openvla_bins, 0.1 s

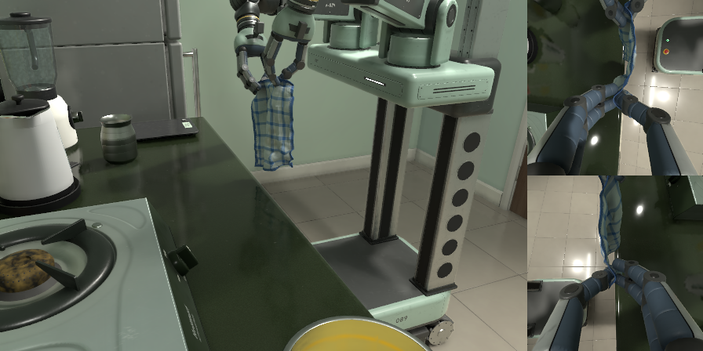R -15 -221 1074, 14 96 -22, -93 5 -38, 0, tips 0 -7 147, 12 4 148, -12 4 148. L 31 -212 943, -28 80 54, 92 5 39, 0, tips 0 7 147, 12 -4 148, -12 -5 148. Camera 462, 0 -91 -41

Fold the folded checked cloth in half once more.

131 122 131 134 127 136 0 128 128 128 128 128 128 128 128 128 132 131 132 126 128 127 0 128 128 128 128 128 128 128 128 128
